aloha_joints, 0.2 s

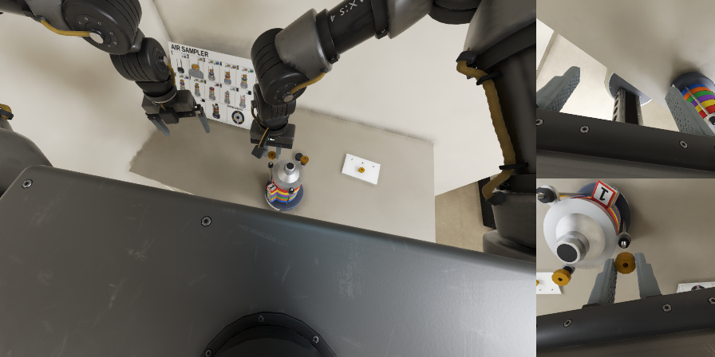R joints 114 -15 -120 105 -50 14 -153, 395 58 274, 0 0 -100, -3 100 0, 25. L joints 116 49 -119 133 -72 6 7, 400 321 317, 0 0 -100, 29 -96 0, 110. Torso joints 881. Base. Camera 107 13 752, 39 8 -92, 20 -98 0
[2.026, 0.863, -2.082, 2.320, -1.259, 0.108, 0.127, 1.00, 1.983, -0.256, -2.095, 1.828, -0.869, 0.242, -2.677, 0.23, 0.881, 0.000, 0.000, 0.000]

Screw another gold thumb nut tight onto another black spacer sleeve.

[2.026, 0.862, -2.082, 2.320, -1.259, 0.108, 0.128, 1.00, 1.985, -0.261, -2.092, 1.834, -0.869, 0.239, -2.686, 0.00, 0.881, 0.000, 0.000, 0.000]
